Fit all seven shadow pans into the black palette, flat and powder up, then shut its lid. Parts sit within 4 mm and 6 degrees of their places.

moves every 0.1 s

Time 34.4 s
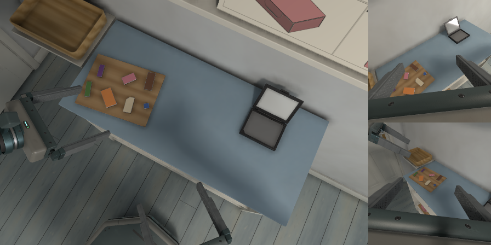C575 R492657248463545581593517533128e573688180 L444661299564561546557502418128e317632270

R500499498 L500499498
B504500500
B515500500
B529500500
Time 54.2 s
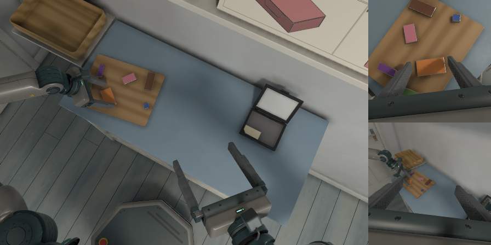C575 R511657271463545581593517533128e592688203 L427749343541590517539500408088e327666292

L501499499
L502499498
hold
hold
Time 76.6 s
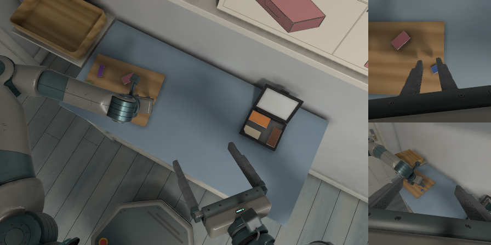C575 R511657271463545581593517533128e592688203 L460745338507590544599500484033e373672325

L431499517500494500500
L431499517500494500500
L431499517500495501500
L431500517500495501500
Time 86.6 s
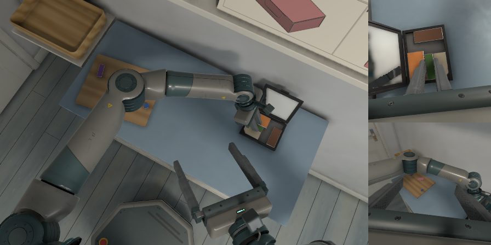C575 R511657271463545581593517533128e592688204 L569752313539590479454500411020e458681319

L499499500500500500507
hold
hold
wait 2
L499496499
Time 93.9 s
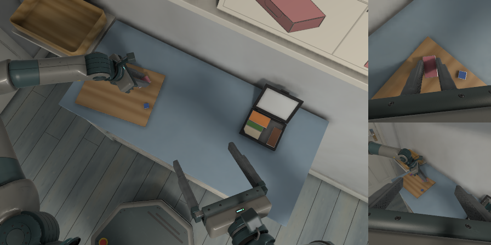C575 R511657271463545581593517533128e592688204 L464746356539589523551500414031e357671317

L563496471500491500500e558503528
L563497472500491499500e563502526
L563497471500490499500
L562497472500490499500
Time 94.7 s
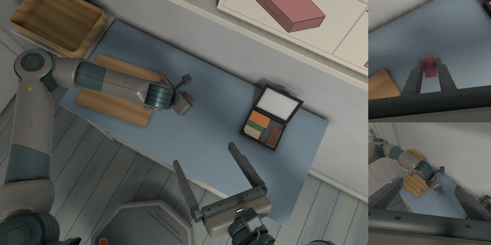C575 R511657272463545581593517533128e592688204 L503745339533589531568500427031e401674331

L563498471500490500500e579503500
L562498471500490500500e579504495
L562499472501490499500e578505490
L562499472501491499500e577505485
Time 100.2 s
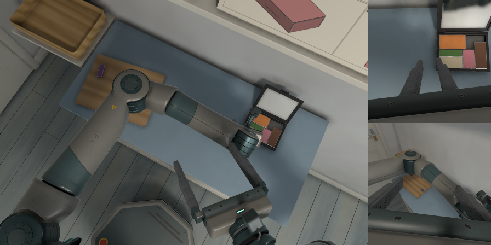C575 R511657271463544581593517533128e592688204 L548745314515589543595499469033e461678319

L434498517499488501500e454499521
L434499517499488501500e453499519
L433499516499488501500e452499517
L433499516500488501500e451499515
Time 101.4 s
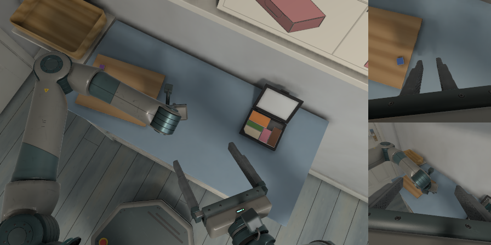C575 R511657271463545581593517533128e592688204 L485745330497589545600499508033e406678331

L443502513e448499494
L452503511e454498493
L466506507
L478508504
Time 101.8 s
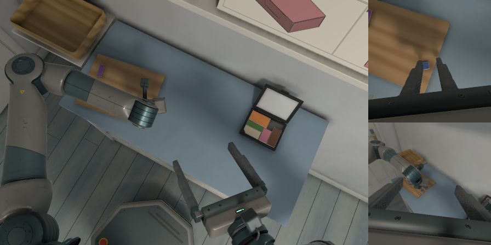C575 R511657271463545581593517533128e592688204 L465747335493589544599500515033e389677329

L489508502
L496506500
L499503499500499500500
hold
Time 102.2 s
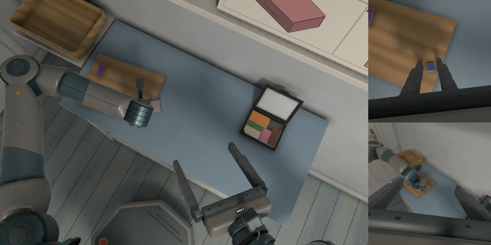C575 R511657272463545581593517533128e592688204 L462749336493589544599500516033e386678328

hold
L500499499500500500500
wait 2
L500501499
L500504499
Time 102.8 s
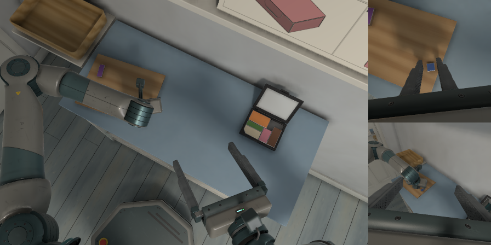C575 R511657271463545581593517533128e592688204 L462750336493590544599500516033e386678328

L500507499
L500508499
L500507499
L500505498
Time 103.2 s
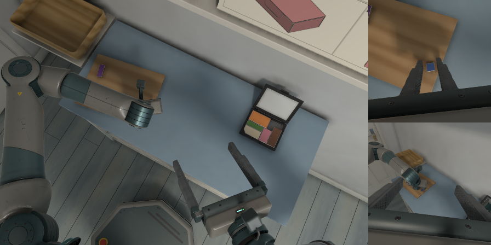C575 R511657271463545581593517533128e592688204 L462752336493590544599500516033e386680328

hold
hold
L500499499
L500499499500500500479
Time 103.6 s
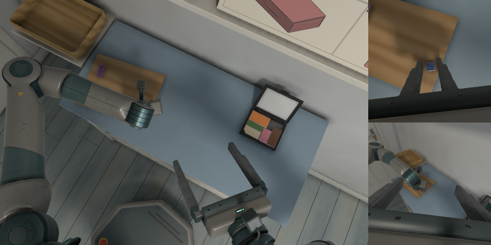C575 R511657271463545581593517533128e592688204 L462753336493590544599500516032e386680328

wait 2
L500499499
L500498499
L500495499500500500490
L500491499
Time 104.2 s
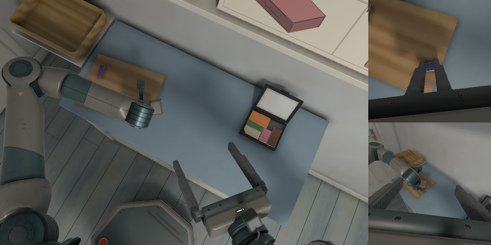C575 R511657271463545581593517533128e592688204 L462753336493590544599500516020e386680328

L501485499
L509483497500501500500
L523483495500503500500
L540486492500506500500e539494508
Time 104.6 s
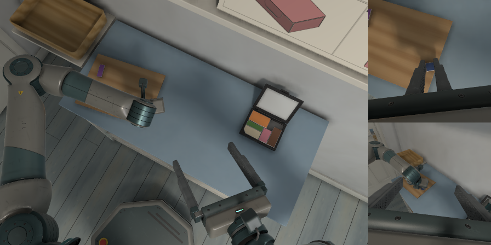C575 R511657271463545581593517533128e592688204 L466748335494590544599500514020e388678329

L555489490501509500500
L564492488501511500500
L568494487500512500500
L568495487500512499500
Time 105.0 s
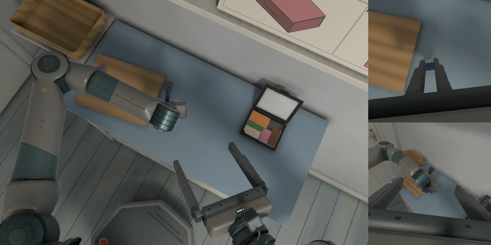C575 R511657272463545581593517533128e592688204 L485746332498590544600501504020e407678331

L568497487500512499500e559500498
L568498487501511499500
L568498486501511499500
L568498486500512499500
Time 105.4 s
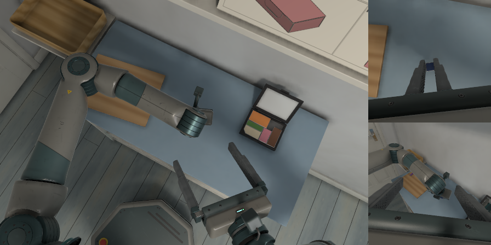C575 R511657271463545581593517533128e592688204 L508745328504590544600501491020e427678330

L568498487500512499500
L568498487500512499500e553499486
L568499487501512499500e554499483
L568499487501512499500e553497481
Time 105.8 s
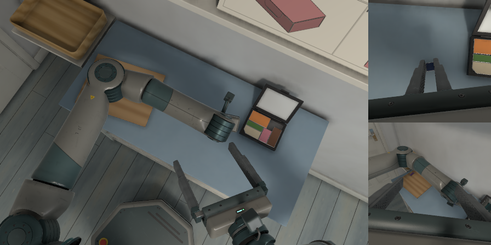C575 R511657271463545581593517533128e592688204 L534745323510590543597501476020e445677325

L568499487500512499500e553500478
L568499487500512499500
L568500487500512499500
L567500487501512499500
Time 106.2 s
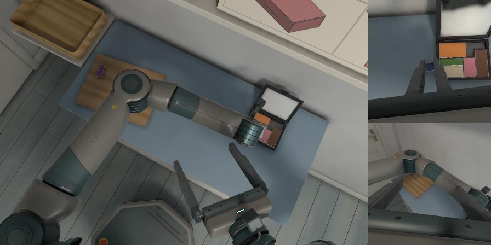C575 R511657271463545581593517533128e592688204 L557745319516590541593501463020e463677317

L567501488501511499500
L563502488501509498500
L555504490
L542506492
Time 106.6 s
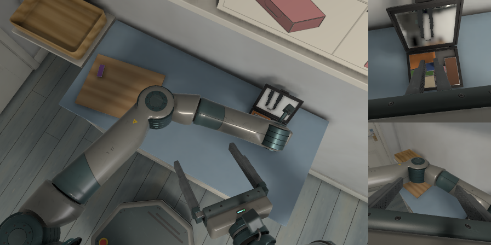C575 R512657271463545581593517533128e592688204 L576746315519590539589501454020e479678306

L527508496500501499500
L514509498
L505508500
L501506500
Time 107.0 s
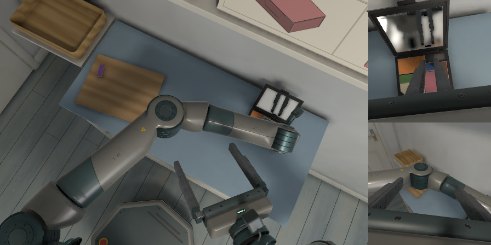C575 R512657271463545581593517533128e592688204 L584750314520590539589500454020e486680300

hold
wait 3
L498499500
L498500500
L498501500
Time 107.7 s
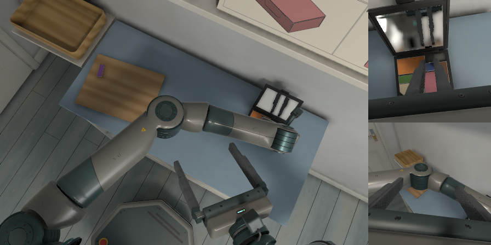C575 R512657271463545581593517533128e592688204 L584750314521590539589500454020e486681300

L499502500
L499503500
L499504499
hold
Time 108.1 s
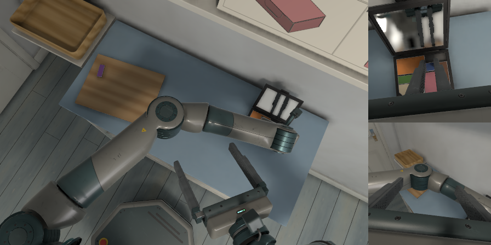C575 R512657271463545581593517533128e592688204 L584752314520590539589500454020e486681300

L498501498
hold
L498499499500500500514
L499499500500500500507
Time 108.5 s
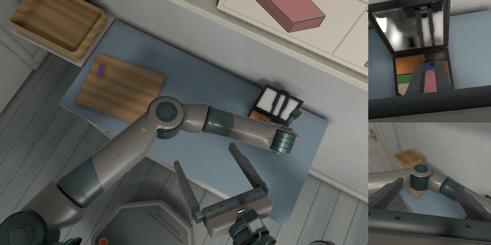C575 R512657271463545581593517533128e592688204 L583752314521590539589500454020e486682300

L499499500
hold
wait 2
L498496499
L498493500500500500539
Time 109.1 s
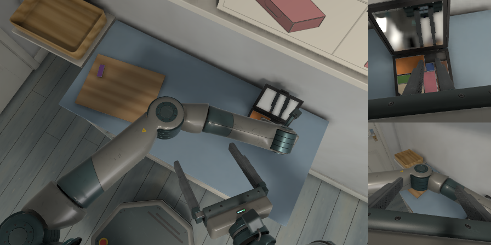C575 R512657271463545581593517533128e592688204 L583752314520590539589500454027e486682299

L497488500
L493485502
L481484506500497500500
L467487511500494500500
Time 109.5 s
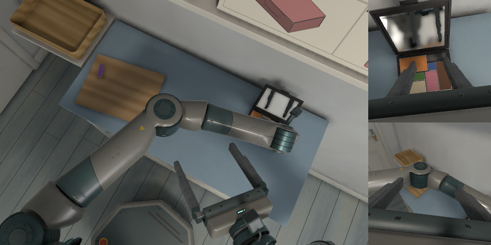C575 R512657271463544581593517533128e592688204 L581748315520590540589500454066e484679302

L452490516500488500500
L442493521500482500500
L436495523500478500500
L434496523500477500500
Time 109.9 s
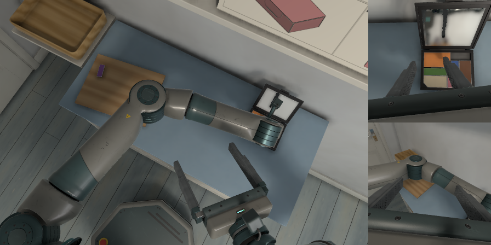C575 R511657271463544581593517533128e592688204 L567746320515589542594500467066e472678311

L433497522500476500500e462499524
L433498522500476501500
L433498522500476501500
L433499522500477501500
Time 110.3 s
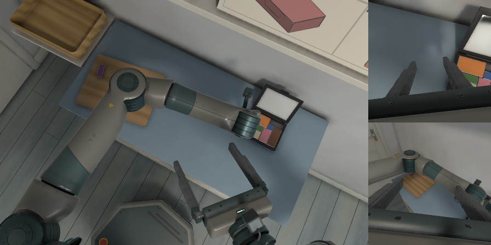C575 R511657271463544581593517533128e592688204 L542745329502589545600499497066e459678319

L433499522500476501500
L433499521500476501500
L434499521500476501500e461499514
L434499521500476501500e460488514
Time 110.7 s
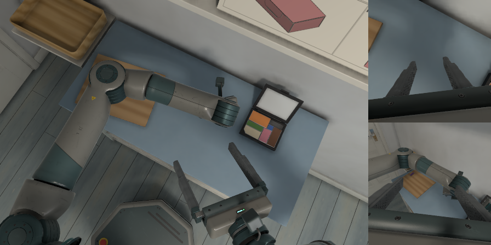C575 R511657271463545581593517533128e592688204 L523745335491589544598499521066e444679325

L434499521500476501500e462486512
L434498520500476501500e461480511
L434498520500477501500e460485509
L434499520500477501500e457489508
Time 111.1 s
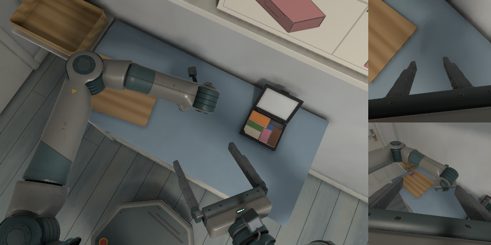C575 R511657271463545581593517533128e592688204 L498745344478589540587499550066e430673330

L434499520500477501500
L435500520500476501500
L435498520500476501500
L435499520500476501500
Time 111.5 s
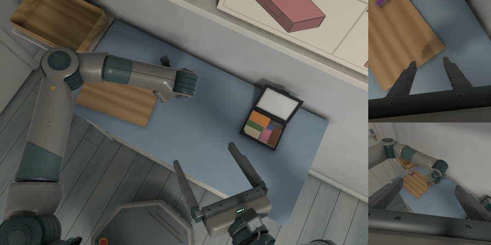C575 R511657271463545581593517533128e592688204 L476745351468589532570500571066e414672331

L435499519500477501500
L436499519501477501500
L436499519501477501500e459497496
L436500519500477501500
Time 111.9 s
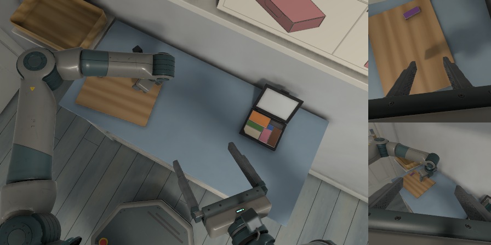C575 R511657271463545581593517533128e592688204 L457745357461589524551500586066e398673331

L436500519500477501500
L436500519500477501500
L437500520500481501500
L438500520501486500500
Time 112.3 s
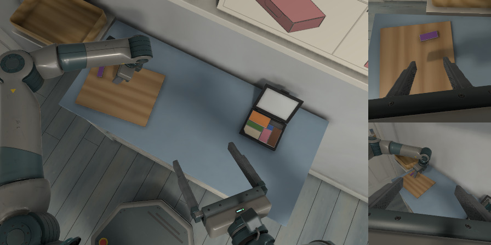C575 R511657271463545581593517533128e592688204 L433745365455589511524501597066e384672328

L444502518501492500500
L452502515
L466505510
L477506506
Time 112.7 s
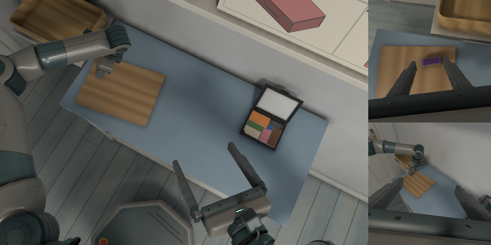C575 R511656271463545581593517533128e592688204 L416747371454589508517500599066e373672325

L488507503
L495505501
hold
hold
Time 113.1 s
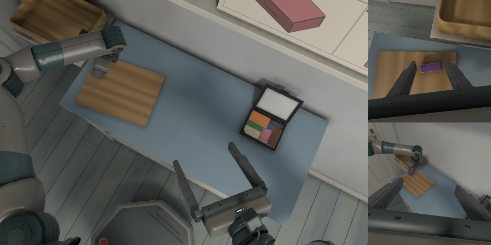C575 R511657272463545581593517533128e592688204 L413749372454588508517500599066e371673324

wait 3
L501499498
L502499497
hold
hold
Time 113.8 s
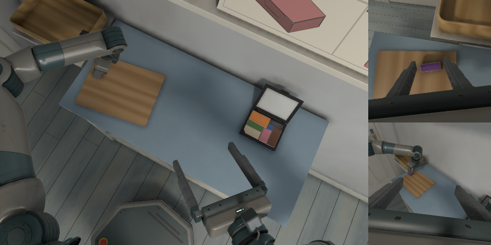C575 R511657271463545581593517533128e592688204 L413749371454588508517500599066e371673324

hold
hold
L500501499
L500504499
L500506499
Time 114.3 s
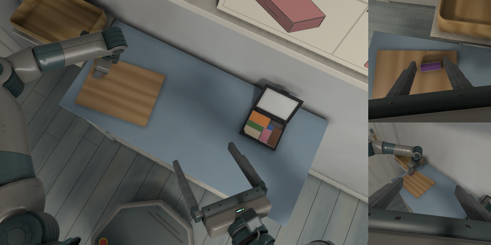C575 R511657271463545581593517533128e592688204 L413750371454588508517500599066e372673324

L500508498
L500507498
L500505498
L500502499
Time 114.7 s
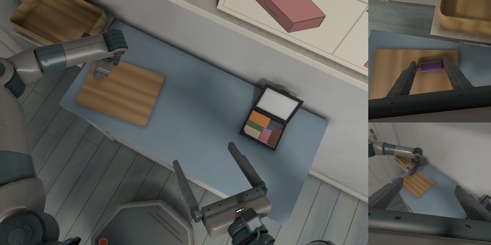C575 R511657271463545581593517533128e592688204 L413753371454588508517500599066e372674324

hold
hold
L500499499500500500479
hold
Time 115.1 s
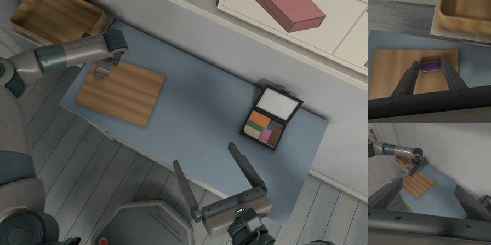C575 R511657271463545581593517533128e592688204 L413753371454588508517500599053e372675324

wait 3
L500496499
L501493498
L502487498
L505484497e504492502
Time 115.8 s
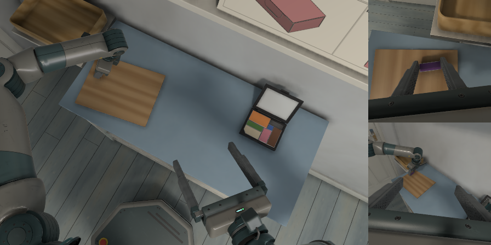C575 R511657272463545581593517533128e592688204 L413752371454588508517500599053e372674324

L516483494500502500500
L530485489500506500500
L547488485500512501500
L557491482500518501500
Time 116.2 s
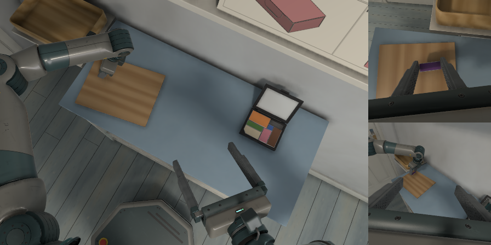C575 R511657271463545581593517533128e592688204 L422747369455588511523500597053e376672326

L564493480500521500500
L565495479500523500500
L566496479500523499500e545498510
L566497479500523500500
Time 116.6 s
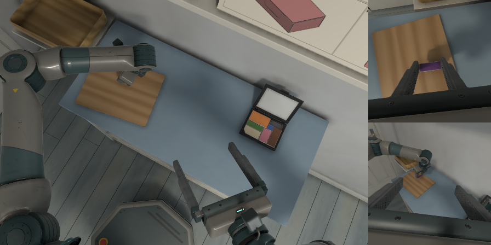C575 R511657271463545581593517533128e592688204 L443745362458588522547500588053e389672329

L567497479500523500500
L567497479499523500500
L567498479499523499500
L567498479500523499500
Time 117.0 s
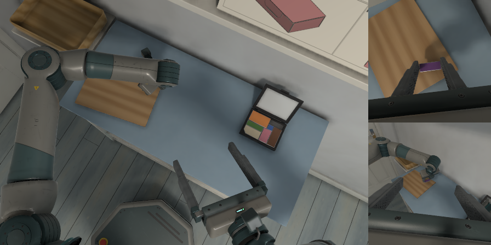C575 R511657271463545581593517533128e592688204 L466745356465588532569501573053e405672331

L567499479500523499500
L567498478500524499500e549498498
L567498479500524499500
L567498478500523499500
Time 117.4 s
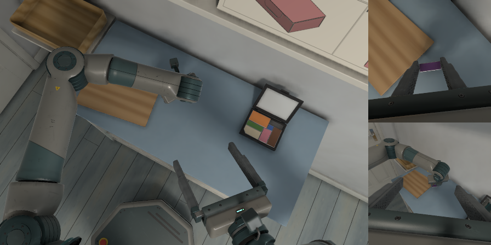C575 R511656271463545581593517533128e592688204 L489745349476588540586501551053e421672331

L567499478500523500500
L568499478500523500500
L568499478500524499500
L568499478500524499500e546499487
